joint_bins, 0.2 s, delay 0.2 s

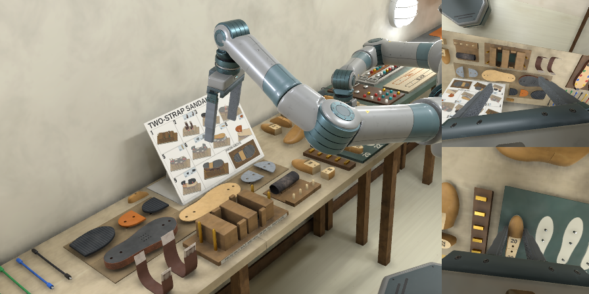R joints 77 39 -87 127 -101 92 102, 464 -150 14, 0 0 -100, -25 -97 0, 41. L joints 115 60 -84 82 -86 108 -157, 623 501 365, 20 0 -98, 0 100 0, 128. Torso joints 624. Base. Camera -21 1701 1001, 42 -78 -46, -89 -44 -8

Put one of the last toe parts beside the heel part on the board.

128 128 128 128 128 128 128 106 128 128 128 128 128 128 128 255 128 128 128 128
